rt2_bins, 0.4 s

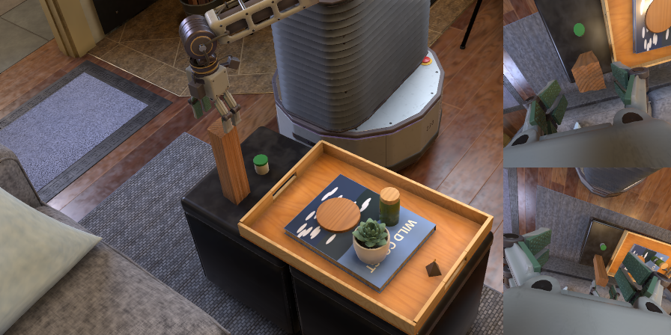R 505 -37 854, 0 0 -100, 0 100 0, 112. L 740 110 681, 0 0 -100, 1 100 0, 86. Camera 1507 1053 1704, -47 -53 -71, -64 76 -14

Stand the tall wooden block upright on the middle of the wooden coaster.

0 128 128 128 128 128 128 0 130 130 102 128 128 130 59
